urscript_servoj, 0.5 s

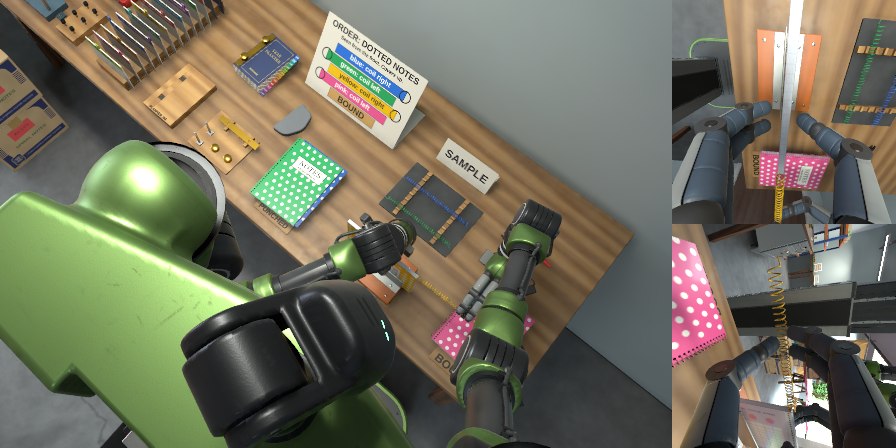R joints -14 26 52 6 -112 -165, 396 -103 169, -96 -1 -28, -28 4 96, 8, tips 0 -14 145, 12 12 146, -12 12 146. L joints -28 -17 117 -19 -64 -152, 390 97 157, 0 1 -100, 100 -4 0, 27, tips 0 23 145, 12 -22 146, -12 -22 147. Torso joints 806. Base. Camera 46 -53 1336, 26 23 -94, 65 -76 -1
servoj([-0.2381, 0.4478, 0.9163, 0.1000, -1.9468, -2.8816]) # right
rq_move(238) # right
set_thumb([0.000, -0.014, 0.145]) # right
set_index([0.012, 0.012, 0.146]) # right
set_middle([-0.012, 0.012, 0.146]) # right
servoj([-0.4836, -0.3039, 2.0471, -0.3251, -1.1181, -2.6522]) # left
rq_move(199) # left
set_thumb([0.000, 0.023, 0.145]) # left
set_index([0.012, -0.022, 0.146]) # left
set_middle([-0.012, -0.022, 0.147]) # left
set_torso([0.806])
set_base([0.000, 0.000, 0.0000])

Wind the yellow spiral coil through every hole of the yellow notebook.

servoj([-0.2339, 0.4417, 0.9272, 0.0977, -1.9511, -2.8854]) # right
rq_move(255) # right
set_thumb([0.000, -0.008, 0.143]) # right
set_index([0.012, 0.008, 0.145]) # right
set_middle([-0.012, 0.008, 0.144]) # right
servoj([-0.8408, -0.2170, 1.9650, -0.6508, -1.1506, -2.2051]) # left
rq_move(198) # left
set_thumb([0.000, 0.023, 0.146]) # left
set_index([0.012, -0.021, 0.146]) # left
